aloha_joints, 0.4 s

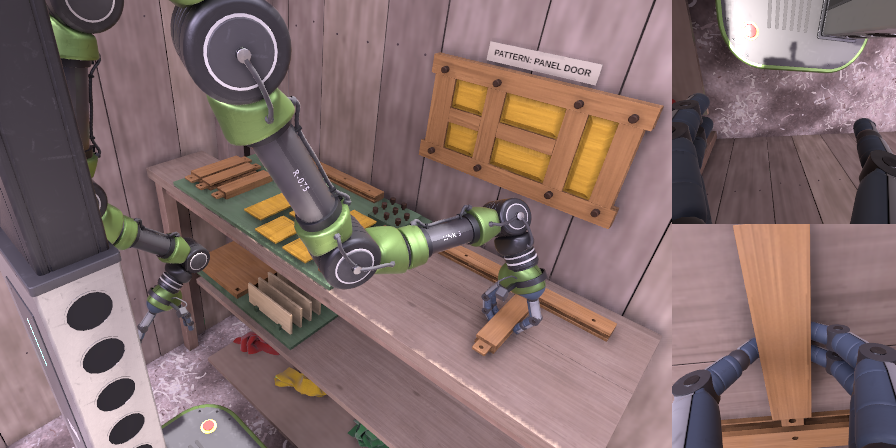R joints 22 20 75 -36 -81 -112, 552 -479 877, -1 3 -100, -1 100 3, 37, tips 0 -27 145, 12 27 147, -12 27 146. L joints 0 -20 68 0 -98 0, 110 220 619, -18 0 -98, -98 0 18, 126, tips 0 75 145, 12 -74 147, -12 -74 147. Torso joints 706. Base. Camera -246 -707 1574, 62 57 -54, 70 -71 5
[-0.005, -0.349, 1.190, 0.003, -1.713, 0.004, 1.00, 0.000, 0.075, 0.145, 0.012, -0.074, 0.147, -0.012, -0.074, 0.147, 0.390, 0.354, 1.308, -0.620, -1.405, -1.954, 0.29, 0.000, -0.027, 0.145, 0.012, 0.027, 0.147, -0.012, 0.027, 0.146, 0.706, 0.000, 0.000, 0.000]

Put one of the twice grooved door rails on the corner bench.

[-0.005, -0.349, 1.190, 0.003, -1.713, 0.004, 1.00, 0.000, 0.075, 0.145, 0.012, -0.074, 0.147, -0.012, -0.074, 0.147, 0.389, 0.350, 1.289, -0.626, -1.381, -1.933, 0.18, 0.000, -0.015, 0.142, 0.012, 0.016, 0.144, -0.012, 0.018, 0.144, 0.706, 0.000, 0.000, 0.000]
